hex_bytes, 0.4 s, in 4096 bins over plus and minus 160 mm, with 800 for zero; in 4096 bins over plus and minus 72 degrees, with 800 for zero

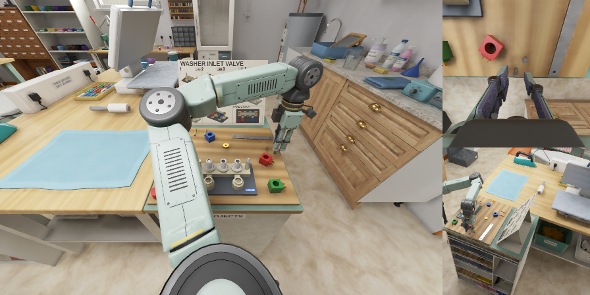R 214 367 419, 0 100 0, 0 0 100, 31. Base. Head 0 43. Camera 434, 0 68 73, 100 0 0

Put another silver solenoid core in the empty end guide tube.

7F67FD81E800800800BEA800800800800800
